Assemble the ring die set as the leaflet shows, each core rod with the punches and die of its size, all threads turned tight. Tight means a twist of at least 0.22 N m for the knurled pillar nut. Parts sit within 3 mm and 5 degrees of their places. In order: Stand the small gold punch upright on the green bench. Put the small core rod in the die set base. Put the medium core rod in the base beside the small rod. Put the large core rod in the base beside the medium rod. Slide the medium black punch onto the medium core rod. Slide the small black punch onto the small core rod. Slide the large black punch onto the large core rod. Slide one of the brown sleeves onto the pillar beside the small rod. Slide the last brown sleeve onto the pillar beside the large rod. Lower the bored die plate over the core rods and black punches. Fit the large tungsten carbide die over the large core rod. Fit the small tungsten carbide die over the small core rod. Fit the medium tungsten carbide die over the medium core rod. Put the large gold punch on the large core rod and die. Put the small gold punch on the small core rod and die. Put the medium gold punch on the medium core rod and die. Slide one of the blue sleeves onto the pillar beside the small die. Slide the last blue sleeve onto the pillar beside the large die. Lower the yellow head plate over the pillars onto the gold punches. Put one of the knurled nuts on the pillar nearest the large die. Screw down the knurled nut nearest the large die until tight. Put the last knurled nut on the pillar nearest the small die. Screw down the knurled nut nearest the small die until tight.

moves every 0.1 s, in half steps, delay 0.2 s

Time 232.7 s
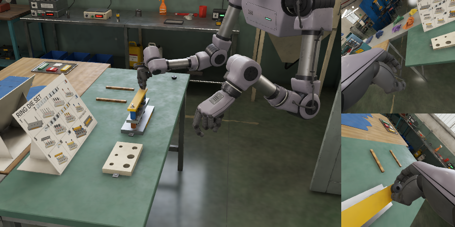C528 R460673654500600499470501595025t515527624i522568626m505567626r488543556l472540551e551626646 L528633481500600500593500536036t515479624i523428625m505428626r489460566l473463559e614627517

R497496503501606499500t504525492m500487495
R499496501501570499500
R499494501501530499500t504527490i499485495m500486494
Ri499485496
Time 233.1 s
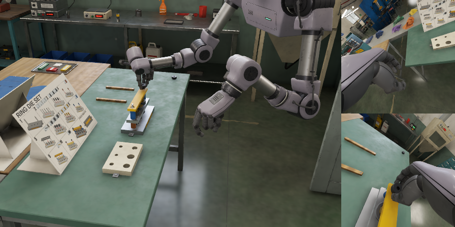C528 R460673654500600499543501590025t514526624i522567625m505567626r488543556l472540551e533619638 L528633481500600500593500536036t515479624i523428625m505428626r489460566l473463559e614627517

hold
Rt503521494i499489497m500489496
R499496501500494500500t501507499i500496499m500496499
R499496501500482500500t500499500i500500499m500501500
R499496501500446500500i500501500
